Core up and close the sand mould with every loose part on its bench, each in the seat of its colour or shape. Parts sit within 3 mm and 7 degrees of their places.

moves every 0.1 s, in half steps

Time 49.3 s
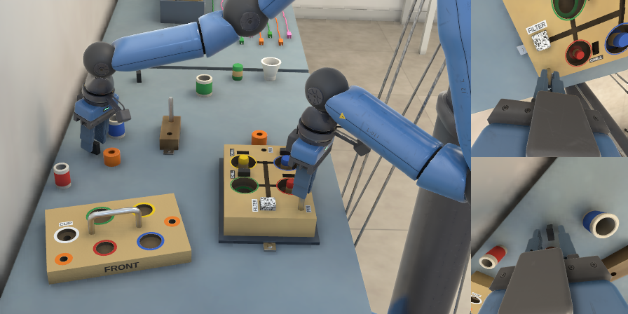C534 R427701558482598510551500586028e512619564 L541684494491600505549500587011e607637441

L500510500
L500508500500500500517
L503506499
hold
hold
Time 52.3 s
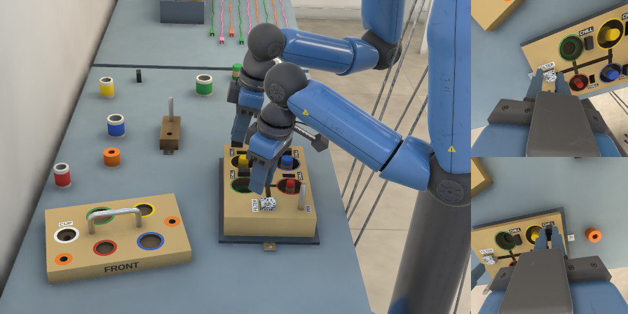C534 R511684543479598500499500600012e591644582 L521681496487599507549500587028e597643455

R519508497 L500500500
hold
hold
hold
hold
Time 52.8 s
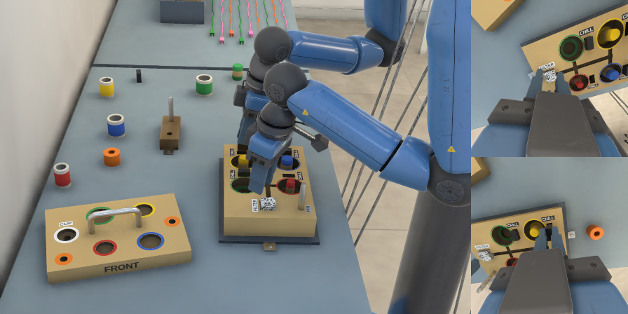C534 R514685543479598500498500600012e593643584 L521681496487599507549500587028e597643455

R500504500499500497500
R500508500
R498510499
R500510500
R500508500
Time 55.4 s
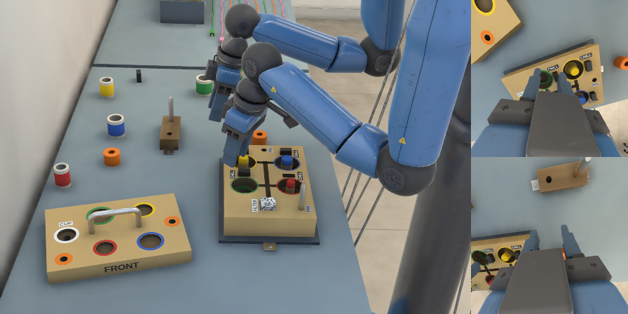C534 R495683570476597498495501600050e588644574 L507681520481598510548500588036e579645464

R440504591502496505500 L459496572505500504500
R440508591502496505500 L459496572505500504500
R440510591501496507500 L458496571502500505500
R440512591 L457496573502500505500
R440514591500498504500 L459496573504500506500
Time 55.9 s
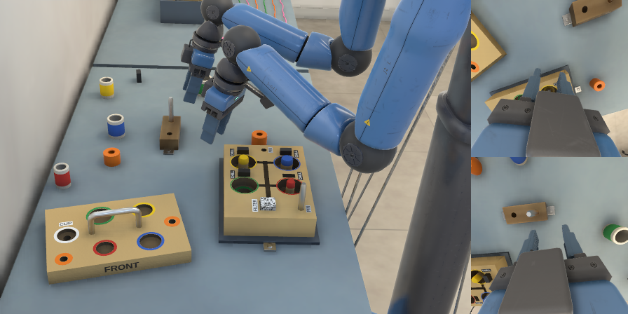C534 R478686596472596497491501600050e572645574 L495680541477596512548500588036e565644478

R438514591499496506500 L459496572504500506500
R439514589501496507500 L460496570504500506500
R440514590502496505500 L459496572504500506500
R440514590500496504500 L458496571504500506500
R440512591500498504500 L458496571505500504500
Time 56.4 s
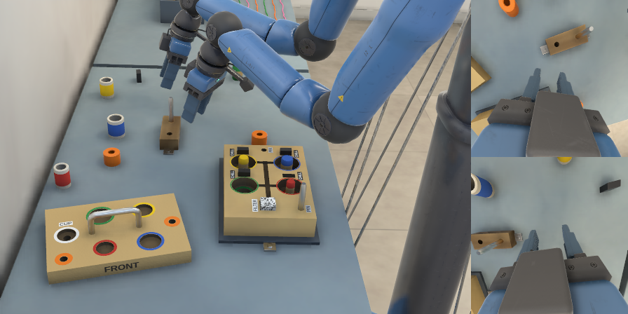C534 R461690621467594495487501599050e553642585 L483679561471595515548500588036e554638492

R440512590500498504500 L458496571505500504500
R440514590502496505500 L459496572504500506500
R439512589501496507500 L459496572502500505500
R444510582499498506500 L462496566502500505500
R450510574500498504500 L465496559504500506500
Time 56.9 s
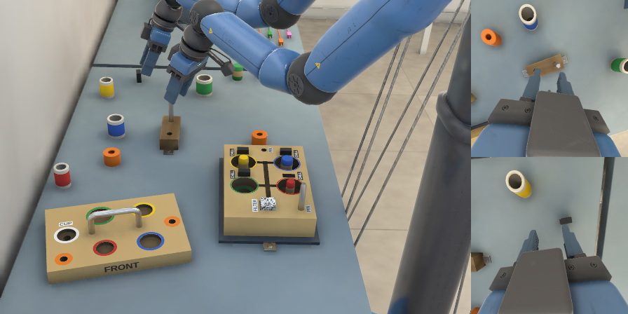C534 R445694646463593493484501599050e534630602 L472679580467593517548500588036e543627507

R463508554501498503500 L476498544
R476504533 L486496527
R489502515 L495496511
L499498502
hold
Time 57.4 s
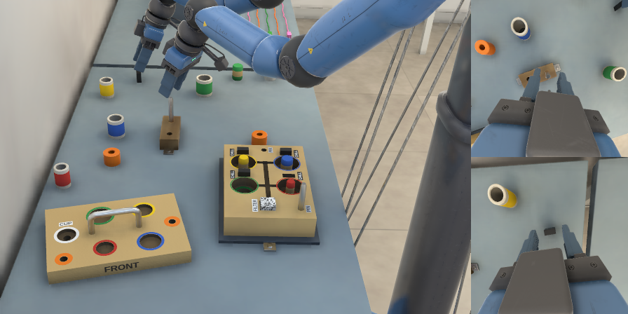C534 R441695652462592493483500599050e526621610 L469678586466592518548500588036e539622513

hold
hold
hold
hold
R500500500
hold
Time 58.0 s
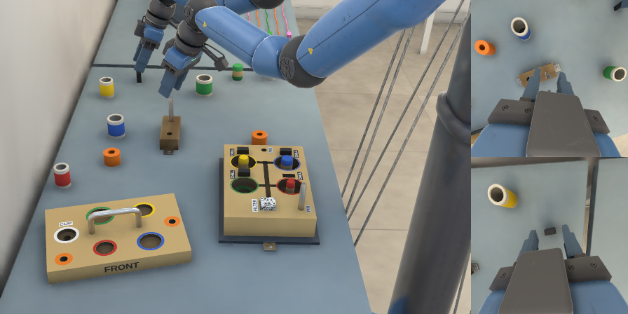C534 R441695652462592494483500599050e526621610 L469678586466592518548500588036e539622513

hold
R500508500499498502500 L500518500501500503500
R500518500 L500538500
R500522500 L502546501
R500520500500500500460 L500542500500502500464
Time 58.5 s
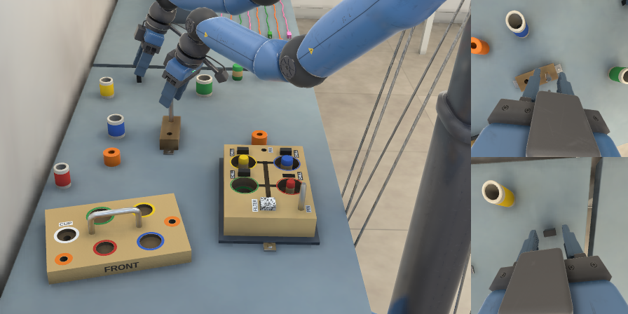C534 R441699652461592493482500598050e524619611 L469686586465592519548500588036e539622513

R500512500500500500460 L501530498
R501506498500500500460 L500514500
L500502500
hold
R500498500500500500464
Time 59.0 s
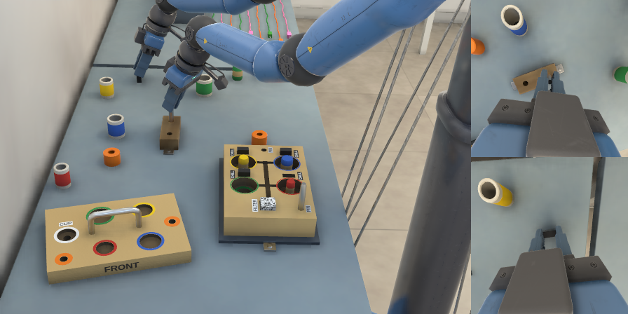C534 R441700652461592493482500598025e524618612 L469690586466592519548500587011e539621513

hold
hold
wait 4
R503498499 L503498499
hold
hold
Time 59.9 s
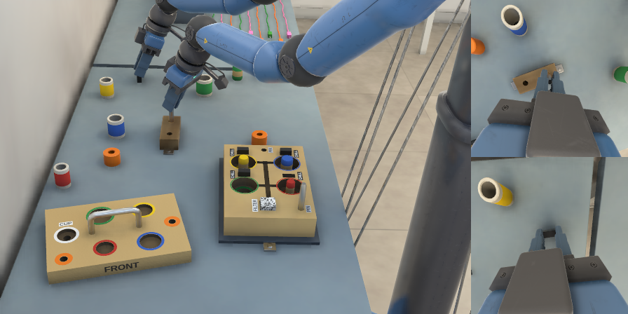C534 R441700652461592493482500598025e524619611 L469689586465592519548500587011e539621513

hold
R506488492500498500500 L501488498
R514476482500494500500 L501474498
R527472464500488500500 L501468498
R540472444500482500500 L503466497
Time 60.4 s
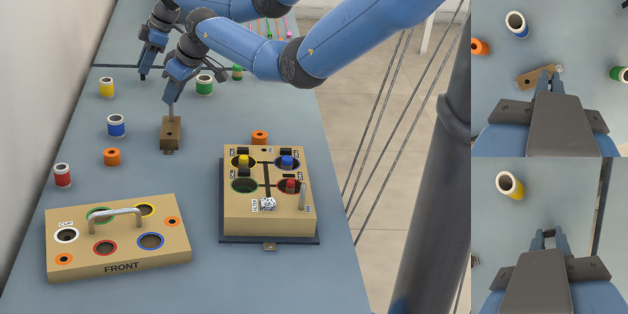C534 R445696646462592491476500597025e530625607 L469684585466592519548500587011e539622512

R556474424500478500500 L508468488500502500500
R563476412499474502500 L511472474500504500500
R566478407499472502500 L518478460500506500500
R566478407498470499500 L524480447500510500500
R567480407498470499500 L527484440500512500500
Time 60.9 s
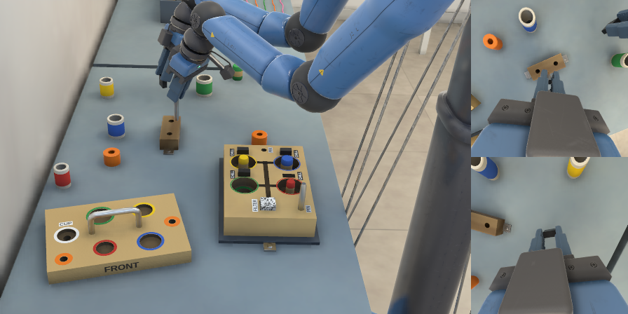C534 R463689622465592481452500588025e548639591 L474677575467592521554500584011e545630504

R566480407500472500500 L528488438500512500500
R565480408500472500500 L528490438500510500500
R567480409498470499500 L528490438500510500500
R567480409498470499500 L529490439500512500500
R567480407498472499500 L529492439500512500500
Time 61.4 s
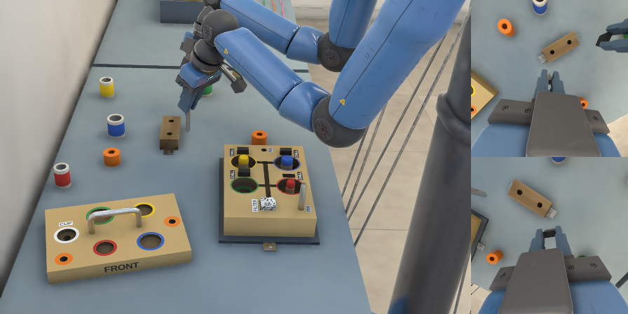C534 R481683597471592473431499572025e566645578 L482674558469592525563500578011e554639490

R567482407498472499500 L528492438498512499500
R567484409498470499500 L528494438498510499500
R567484409498470499500 L528494438500510500500
R567484409500472500500 L528494438500512500500
R567486409500472500500 L527494440500512500500
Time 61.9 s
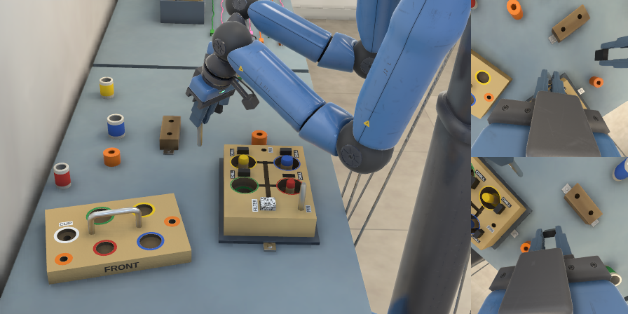C534 R500679572480592467414499551025e584645570 L490673540472592528571500570011e564643477

R568488410498472499500 L529496441500512500500
R568488410498470499500 L529496439498512499500
R567492409498470499500 L528494438498510499500
R567496409498472499500 L527494440500510500500
R568498410498472499500 L527496440500512500500
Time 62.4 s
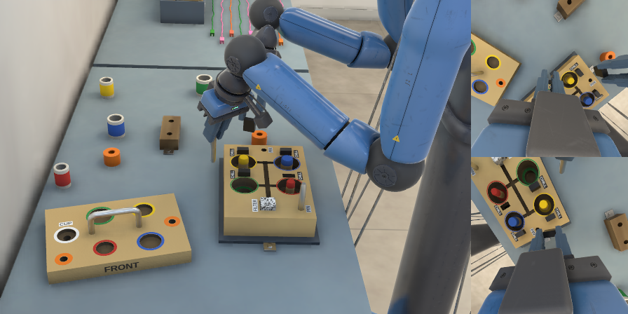C534 R519676547490592463403500526025e601642574 L498671523476592531579500562011e575645467

R568504410498472499500 L529496439500512500500
R566510411498472499500 L529496439500510500500
R562518416498472499500 L525498443497510501500
R558524425498476499500 L522498451498510499500
R542530444498482499500 L516498463500506500500
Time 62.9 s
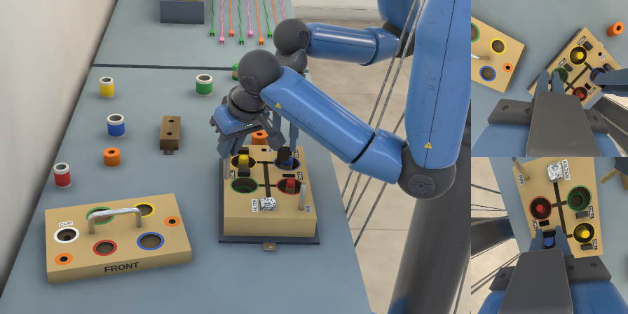C534 R536680525499592462400500502025e603640589 L505670508479592533585500553011e586645462

R527532464498488499500 L511498476500504500500
R513520482 L506498487
hold
hold
hold
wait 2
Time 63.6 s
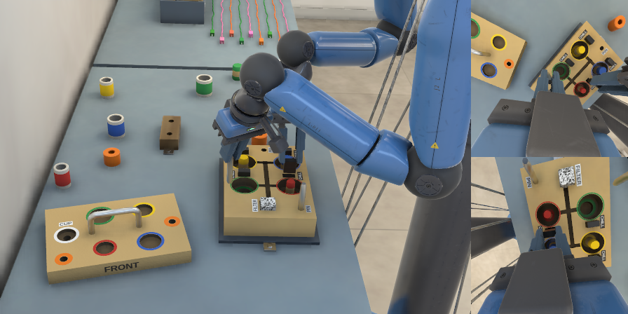C534 R538684522501592461400500498025e601640592 L506670505480592533585500552011e588645462

R498502499 L498500499
hold
L499500502
hold
L500500500
hold
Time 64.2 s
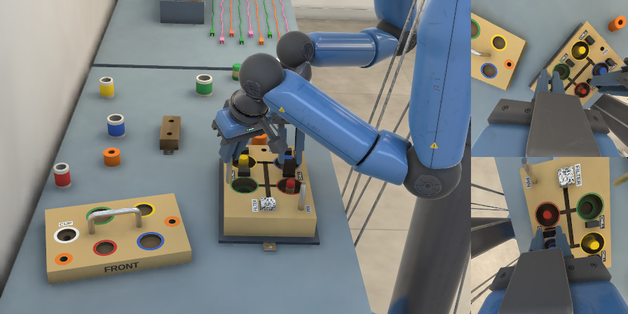C534 R538684522501592461400500498025e601640592 L505671505480592533585500552011e588645462

R503502499
R503508499
R502510501
R500510500
R500508500
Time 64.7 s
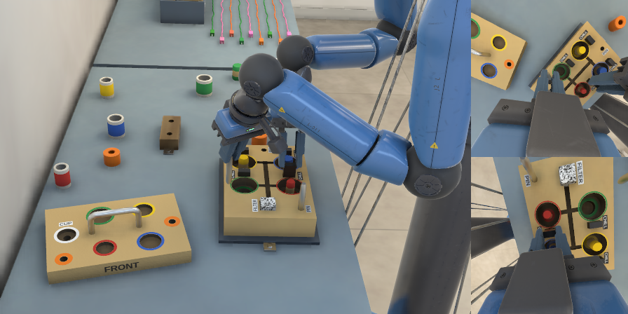C534 R538687522501592461400500498025e601639592 L505671505480592533585500552011e588645462

R500508500499500502500
R500510500
R502510501
R502510501
R500510500
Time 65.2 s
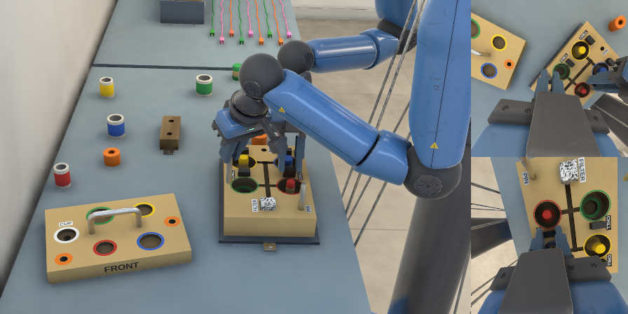C534 R538690522500592461400500498025e602639593 L505671505480592533585500552011e588645462

R500508500
R500508500500500500510
R500506500500500500509
hold
hold
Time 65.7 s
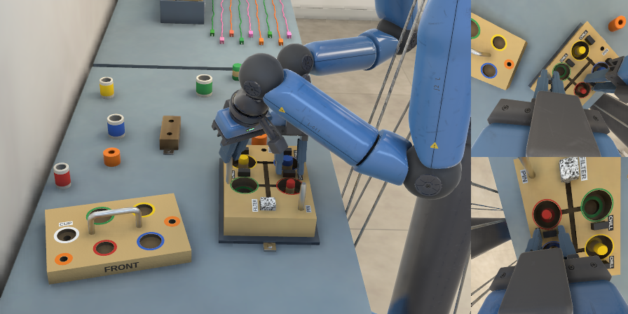C534 R538691522500592461400500498034e602639593 L505671505480592533585500552011e588645462

hold
hold
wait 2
R498486504
R493472510500504500500 L501498503
R482468525503512499500 L509496515500502500500
